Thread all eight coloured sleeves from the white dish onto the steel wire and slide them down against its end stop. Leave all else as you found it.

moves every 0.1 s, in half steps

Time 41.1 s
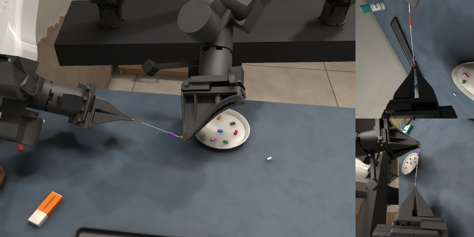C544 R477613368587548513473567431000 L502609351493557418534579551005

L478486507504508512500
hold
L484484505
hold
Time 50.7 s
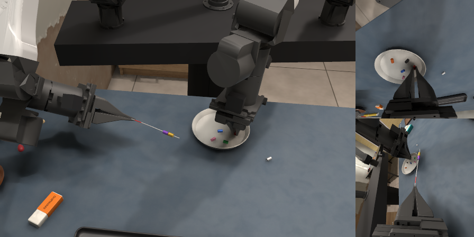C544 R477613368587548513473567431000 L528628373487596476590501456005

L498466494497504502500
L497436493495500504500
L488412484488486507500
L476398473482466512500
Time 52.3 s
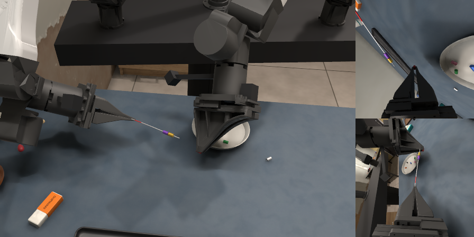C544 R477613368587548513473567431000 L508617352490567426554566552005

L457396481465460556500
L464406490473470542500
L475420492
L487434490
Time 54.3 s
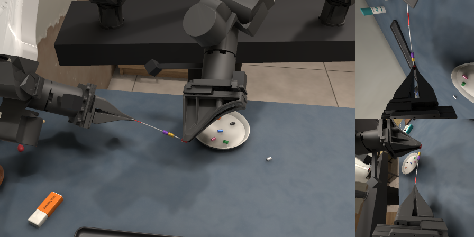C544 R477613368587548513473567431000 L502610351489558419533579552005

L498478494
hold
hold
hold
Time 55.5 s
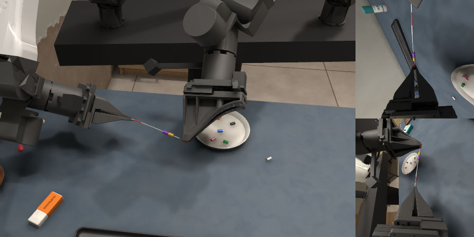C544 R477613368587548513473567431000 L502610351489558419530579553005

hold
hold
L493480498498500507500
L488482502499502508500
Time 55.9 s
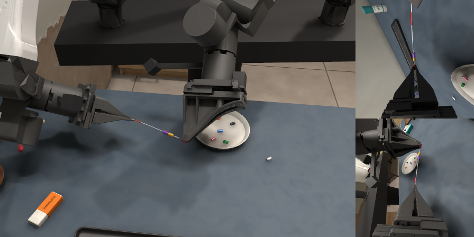C544 R477613368587548513473567431000 L502610351489558419530579553005

L484482505500506510500
L481484508502508512500
L478484510504510512500
L476486512506510513500
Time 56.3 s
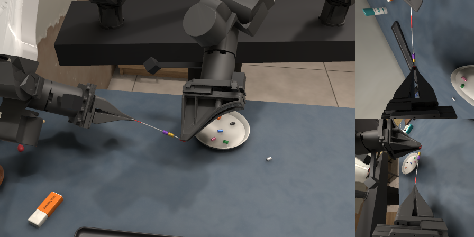C544 R477613368587548513473567431000 L501610352487559420530579553005

L478484510
hold
hold
hold
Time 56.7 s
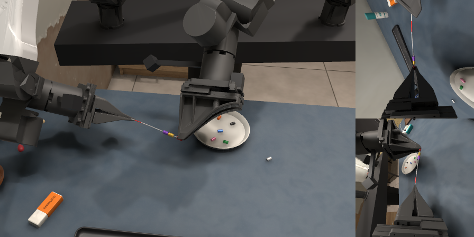C544 R477613368587548513473567431000 L500610353484560422530579554005

hold
hold
hold
hold
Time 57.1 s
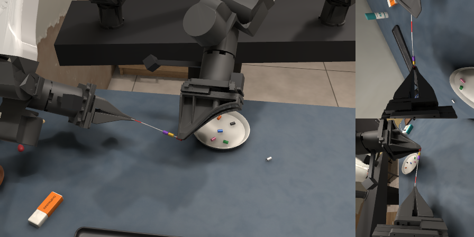C544 R477613368587548513473567431000 L500610353484560422530579554005

hold
hold
hold
hold
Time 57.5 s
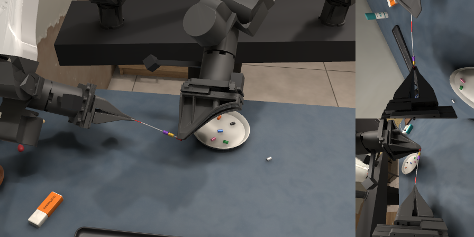C544 R477613368587548513473567431000 L500610353484560422530579554005

L483480504499508508500
L477478506498514507500
L469476509498518510500
L465474510498522510500
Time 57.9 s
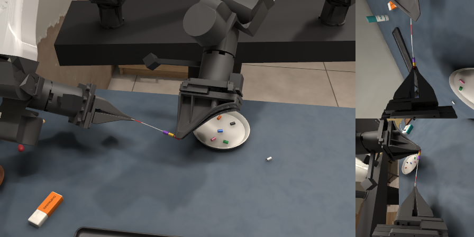C544 R477613368587548513473567431000 L499610353481561423531578554005

L465472510498522510500
L466474509498520510500
L471474508
L475474504496512508521
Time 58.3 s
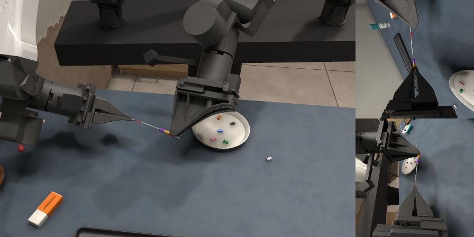C544 R477613368587548513473567431000 L496610355475561425533578553005

hold
hold
hold
hold
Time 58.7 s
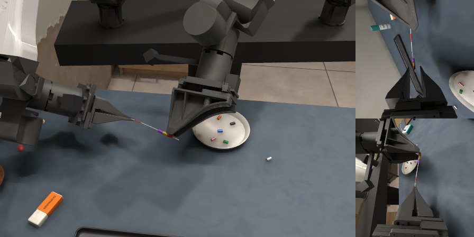C544 R477613368587548513473567431000 L496610355474561425534578553026

hold
hold
hold
L508456504493506508500
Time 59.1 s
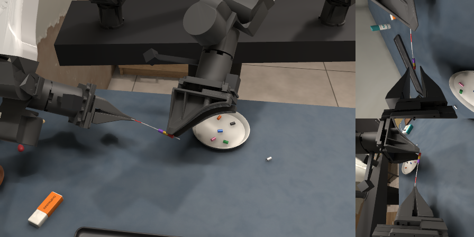C544 R477613368587548513473567431000 L496610355474561425533578553026

L532442511493508503500
L549452530499524483500
L559466542502546458500
L550488547506568437500
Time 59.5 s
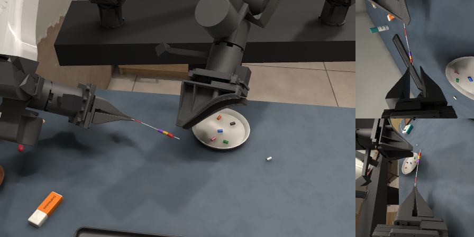C544 R477613368587548513473567431000 L502607358473563427544575549026

L545524566510586420486
L540558586517600409500
L539568597522610408500
L544568600523616410500
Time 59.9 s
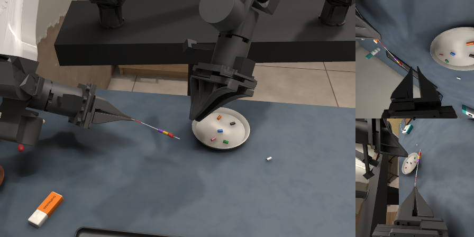C544 R477613368587548513473567431000 L506610365473575439582551526012

L551574602525620413500
L561576608528624416500
L565570607530626422500
L561556595529620433500
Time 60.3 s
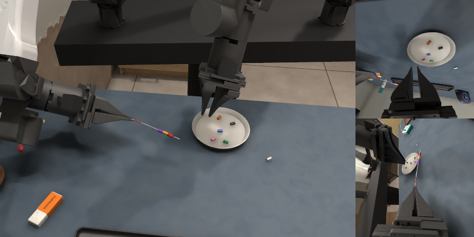C544 R477613368587548513473567431000 L513618376477588459597517482012

L555548579526608446500
L552554568526590459500
L550564565527568466500
L538560554523548474500
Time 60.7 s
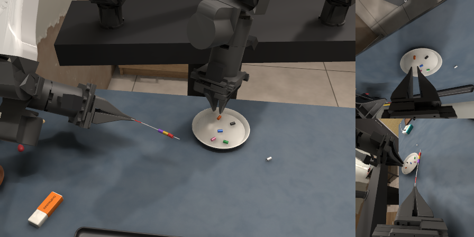C544 R477613368587548513473567431000 L519622383482595473585502448012

L527550543
hold
L514532530514514492500
L512530528
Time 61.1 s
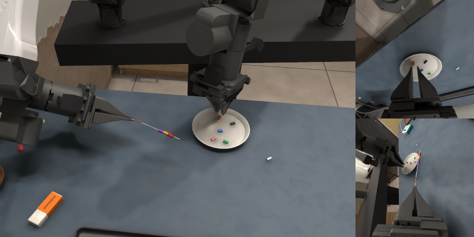C544 R477613368587548513473567431000 L521624384483596476581500442012

hold
hold
L509536524512504496500
L505544522512502496500
L498550517510500500500
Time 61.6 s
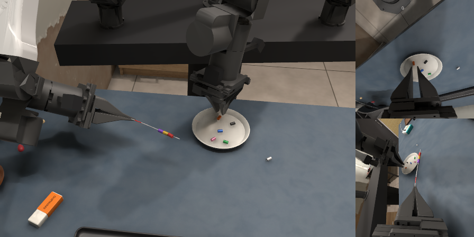C544 R477613368587548513473567431000 L521624384483596477581500441012

L492554512508500501500
L489554509508498504500
L487548506
L487540506505496506500
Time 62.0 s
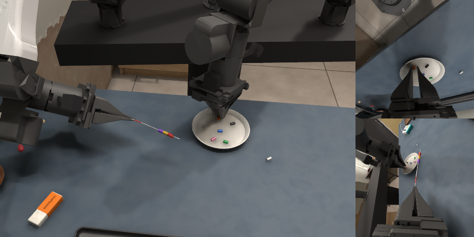C544 R477613368587548513473567431000 L520628385483596478581501441012

hold
hold
hold
L495514504502498503488
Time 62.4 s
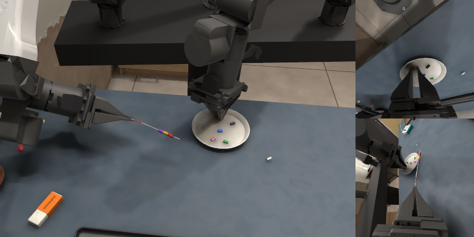C544 R477613368587548513473567431000 L520629384482596478581502442012

L496502498500496503500
L496500498
hold
hold
hold
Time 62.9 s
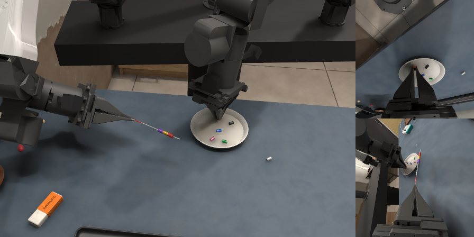C544 R477613368587548513473567431000 L520628384482596478582502442005

L494500499500498503500
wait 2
L493468498498498504500
L491438495497496505500
L492416483491484507500
L491400469486468511500
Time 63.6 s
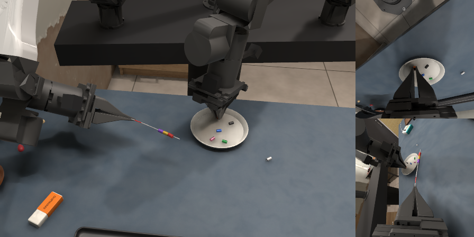C544 R477613368587548513473567431000 L520627384483596478582501443005

L480414447479442522500
L473440427472416532500
L466470412470396539500
L462490395468382549500
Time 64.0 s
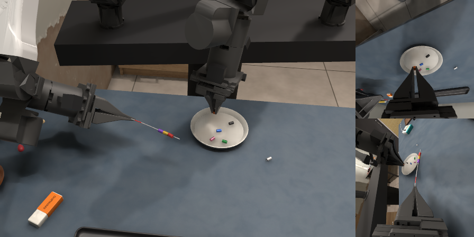C544 R477613368587548513473567431000 L517621379482593467594506465005

L464498388468376556500
L466498384468374562500
L466494381468376569500
L468490383466380573500
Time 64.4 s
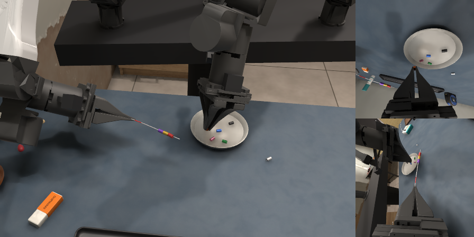C544 R477613368587548513473567431000 L512621367484584448595527514005

L469484391468388575500
L472478404470398575500
L472468420471412572500
L470458437471424569500
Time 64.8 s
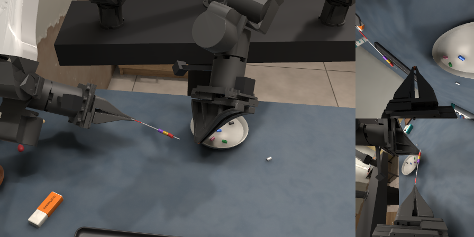C544 R477613368587548513473567431000 L508616355486571431567558546005

L469446455473438562500
L468432472474450557500
L467430488476464547500
L471432495479474537500
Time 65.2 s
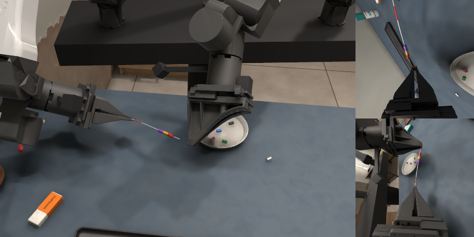C544 R477613368587548513473567431000 L504612351488562422540575553005

L481438495
L491442492
L497456490490490513500
L501472492495494509500
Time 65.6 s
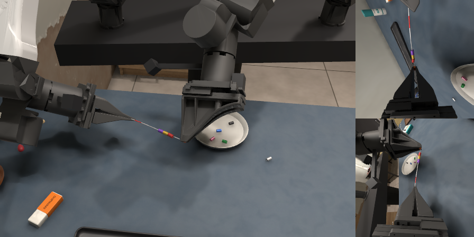C544 R477613368587548513473567431000 L501610352487559420531579553005

L501478494497496505500
L501478494497496505500
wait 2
R500502503500498500500 L499476496496494508500
R500500503497498500500 L498474494496492511500
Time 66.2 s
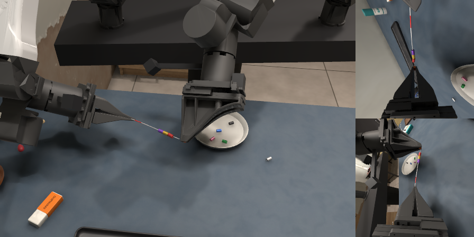C544 R477613368587548513473567431000 L501610351487559420531579553005

R500502503
R500502503500500500500
L501476494496494508500
hold
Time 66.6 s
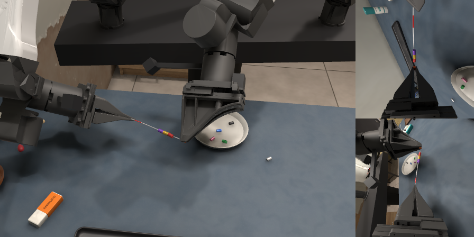C544 R477613368587548513473567431000 L501610351487559420528579554005

hold
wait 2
R500502503498498501500 L499476496496496508500
R500500503497496500500 L499476496496494508500
R500502503497498500500 L499476496495496507500
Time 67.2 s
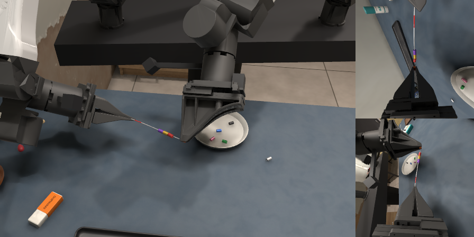C544 R477613368587548513473567431000 L501610351487559420527580554005

R500502503500500500500 L499478496495498504500
hold
hold
hold
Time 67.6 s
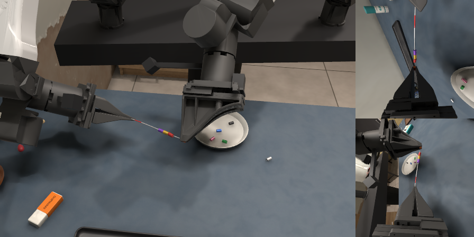C544 R477613368587548513473567431000 L501610351487559420527580554005

R498504501504502502500 L500480497496500501500
R498504501507502502500 L500480497496502498500
hold
R498502501504500502500 L499480498494500499500
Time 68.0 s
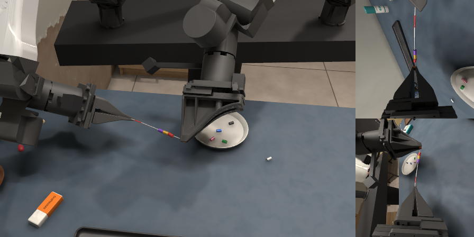C544 R477613368587548513473568431000 L501610351487559420527580554005

R498502501503500500500
L500480497496500501500
hold
hold
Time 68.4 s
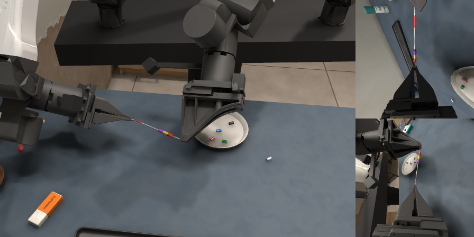C544 R477613368587548513473568432000 L501610351487559420527580554005

hold
hold
hold
hold
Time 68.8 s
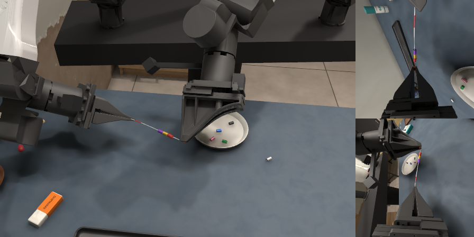C544 R477613368587548513473568432000 L501610351487559420527580554005

R500500503497498500500 L499478496495498504500
R499500506494496499500 L499478496496496508500
L499478496497496505500
R500502503498498501500 L499478496495498504500
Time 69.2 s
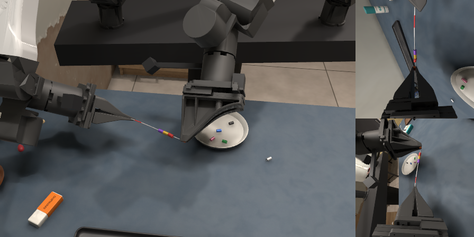C544 R477613368587548513473567431000 L501610351487559420527580554005

hold
hold
hold
hold
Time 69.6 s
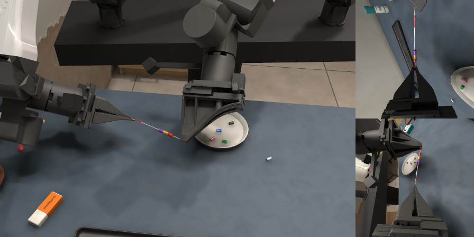C544 R477613368587548513473567431000 L501610351487559420527580554005

hold
hold
hold
hold
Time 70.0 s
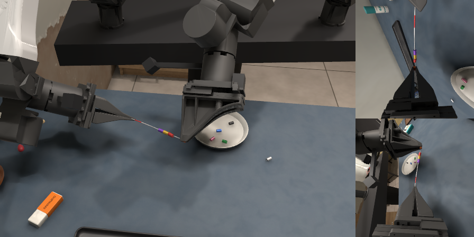C544 R477613368587548513473567431000 L501610351487559420527580554005

hold
L494480499498502504500
L491482502499504506500
L485482504501506507500
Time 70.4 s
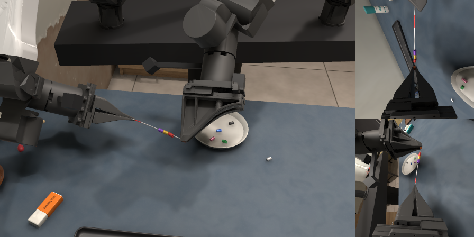C544 R477613368587548513473567431000 L501610351487559420527580554005

L481482508502508509500
L478484510503510510500
L476484512503510510500
L478484510503510510500
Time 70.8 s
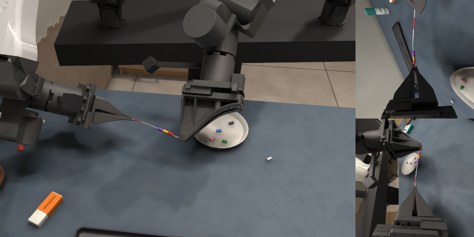C544 R477613368587548513473567431000 L500610352485559421527579554005

hold
hold
hold
hold
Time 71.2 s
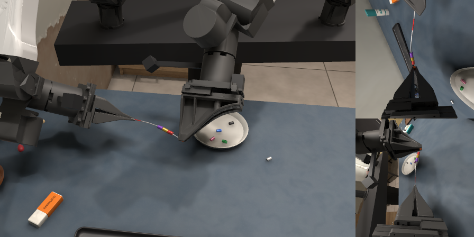C544 R477613368587548513473567431000 L500610352484560421527579555005

hold
hold
hold
hold
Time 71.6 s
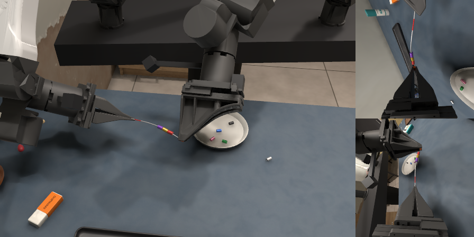C544 R477613368587548513473567431000 L500610352484560421527579555005

hold
L490482503499504506500
L496480498497500502500
L502478493496496501500
